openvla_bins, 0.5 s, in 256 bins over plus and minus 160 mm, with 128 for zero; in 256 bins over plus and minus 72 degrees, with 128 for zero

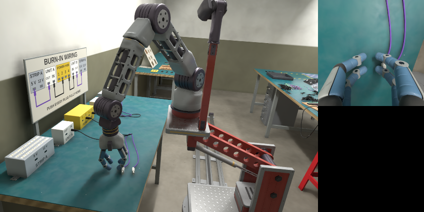R -179 232 930, 1 89 45, 100 -2 3, 19, tips 18 -17 147, 18 18 147, -18 18 147, -18 -18 147. Base. Camera 570, 6 -94 -34

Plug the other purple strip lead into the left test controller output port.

142 128 129 128 133 114 39 128 128 128 128 128 128 128 128 128 128 128 128 128 128 128
